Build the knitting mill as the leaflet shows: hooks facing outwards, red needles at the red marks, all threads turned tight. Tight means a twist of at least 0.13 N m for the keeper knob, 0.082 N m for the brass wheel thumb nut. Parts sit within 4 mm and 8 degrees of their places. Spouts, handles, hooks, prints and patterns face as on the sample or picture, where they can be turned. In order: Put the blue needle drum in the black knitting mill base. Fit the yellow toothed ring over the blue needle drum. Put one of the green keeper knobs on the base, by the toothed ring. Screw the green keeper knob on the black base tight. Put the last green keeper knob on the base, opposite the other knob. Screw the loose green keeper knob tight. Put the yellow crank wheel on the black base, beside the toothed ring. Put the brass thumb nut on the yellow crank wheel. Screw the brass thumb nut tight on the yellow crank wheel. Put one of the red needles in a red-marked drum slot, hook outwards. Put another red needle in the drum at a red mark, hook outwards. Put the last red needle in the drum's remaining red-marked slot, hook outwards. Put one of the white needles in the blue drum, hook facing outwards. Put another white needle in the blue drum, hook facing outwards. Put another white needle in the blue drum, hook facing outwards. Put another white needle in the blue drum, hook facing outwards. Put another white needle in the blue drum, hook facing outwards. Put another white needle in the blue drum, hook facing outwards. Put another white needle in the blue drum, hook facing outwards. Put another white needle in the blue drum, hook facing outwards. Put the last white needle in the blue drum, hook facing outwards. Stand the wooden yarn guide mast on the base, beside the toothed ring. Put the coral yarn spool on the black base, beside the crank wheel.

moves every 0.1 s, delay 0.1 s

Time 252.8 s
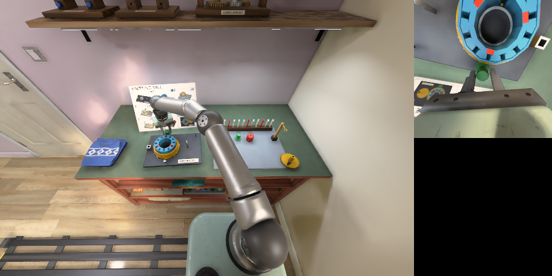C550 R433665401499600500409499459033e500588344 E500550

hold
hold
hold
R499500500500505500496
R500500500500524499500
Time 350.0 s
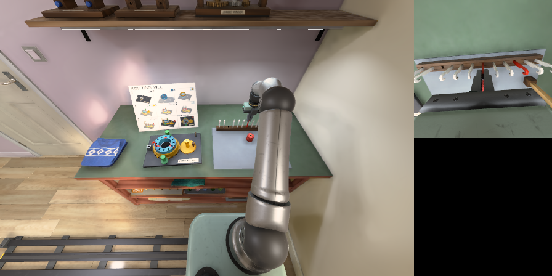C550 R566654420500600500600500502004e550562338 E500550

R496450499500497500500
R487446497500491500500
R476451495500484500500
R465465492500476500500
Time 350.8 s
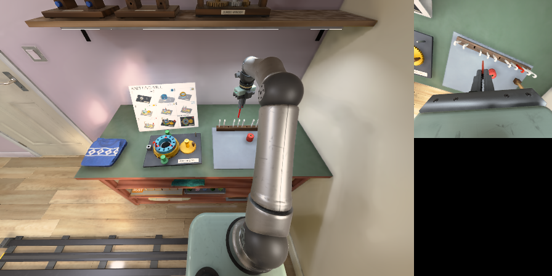C550 R544625415500600500585500553004e543547327 E500550

R456502491500469500500
R456502490500470501500
R456501490500470500500
R455501491500470500500
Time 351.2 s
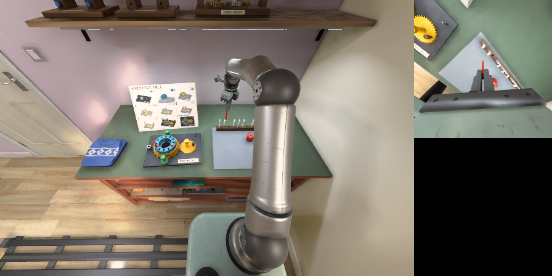C550 R525626411500600500552500585004e538543324 E500550

R456502490500470500500
R456502490500470500500
R456501490500469500500
R455502490499469500500
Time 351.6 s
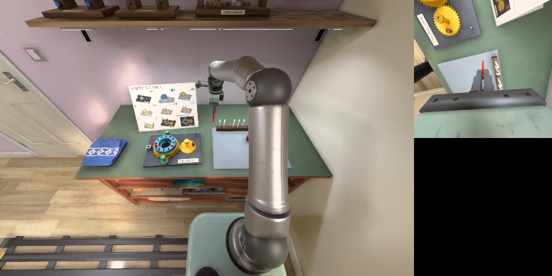C550 R505626406500600500508500600004e533543323 E500550

R456502490500470500500
R456502491500470501500
R456501490500470501500
R456502491500470500500
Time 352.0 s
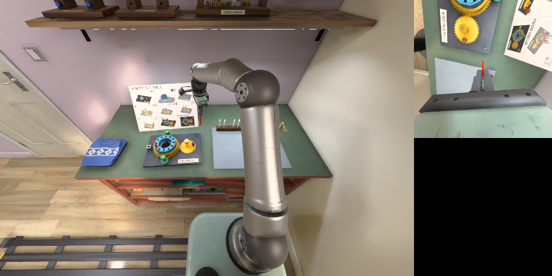C550 R486627402500600500461500592004e527544325 E500550

R456501491500470500500
R456502490500469500500
R456502490501469500500
R455502490500470500500
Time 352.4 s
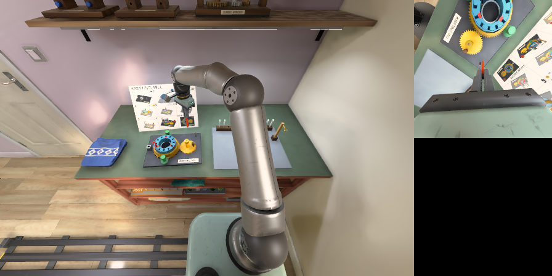C550 R466628397500600500423500564004e520548327 E500550

R455501491500470500500
R456502491500470501500
R457503490500470501500
R459511491500472500500
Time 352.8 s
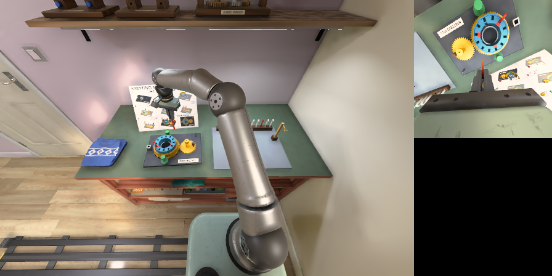C550 R446628393500600500403500523004e511554330 E500550

R464520492500475500500
R478524495500485500500
R492521499501494500500
R499512500
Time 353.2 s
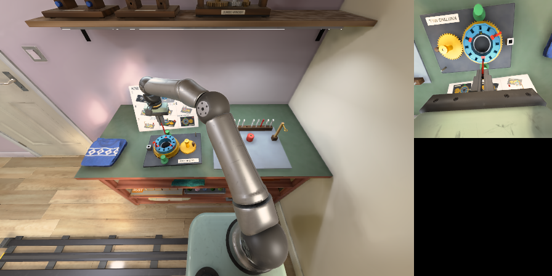C550 R434637390500600500400500493004e502563333 E500550

hold
R501501500
hold
R500500500
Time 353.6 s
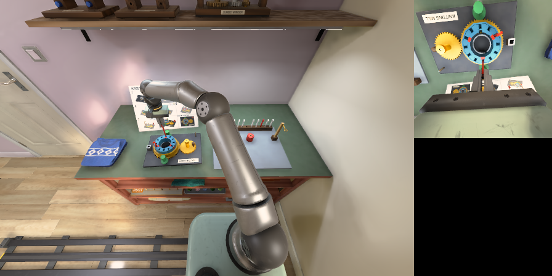C550 R434639390500600500400500493004e502563333 E500550

hold
R499501500
R499505501
R500510501
R500513500
R500517500
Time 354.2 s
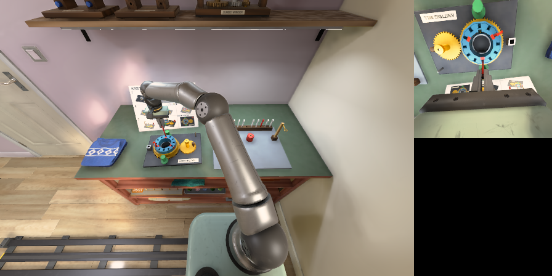C550 R434641390500600500400500493004e502564333 E500550

R500522500
R500523500
R500519500
R500513500
